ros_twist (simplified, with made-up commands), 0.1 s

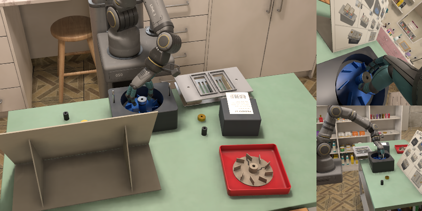R 473 -5 865, 0 0 -100, 19 -98 0, 40, tips 12 12 104, 20 65 106, 5 65 106. Base. Camera 1562 -182 1748, -75 16 -64, 21 98 0

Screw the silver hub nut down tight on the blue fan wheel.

twist: {linear: {x: -0.005, y: 0.003, z: -0.008}, angular: {x: -0.02, y: 0.00, z: 2.24}}
gripper: {position: 0.040}
thumb: {thumb_x: 0.000, thumb_y: 0.000, thumb_z: 0.000}
index: {index_x: 0.000, index_y: 0.000, index_z: 0.000}
middle: {middle_x: 0.000, middle_y: 0.000, middle_z: 0.000}
cmd_vel: {linear: {x: 0.000, y: 0.000}, angular: {z: 0.00}}
